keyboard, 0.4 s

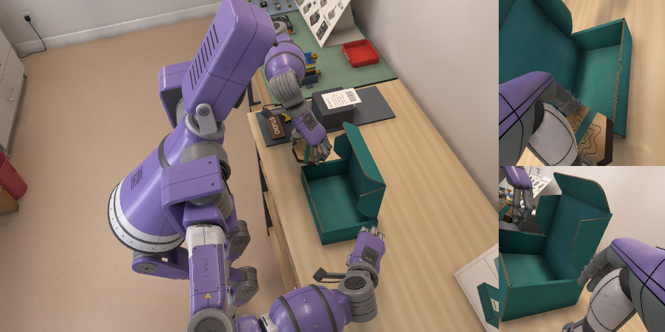R 172 928 481, -2 89 45, 53 -37 76, 52, tips 15 13 125, 21 80 125, 4 80 125, -12 81 122. L 75 914 795, -9 98 17, -73 -18 65, 73, tips 15 -6 124, 21 -95 127, 4 -92 126, -13 -93 122. Base. Camera 1898, -8 77 63, 100 10 0

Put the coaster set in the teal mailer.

R> x1 L> d32 f11 s78 k4 q4 l9 x15
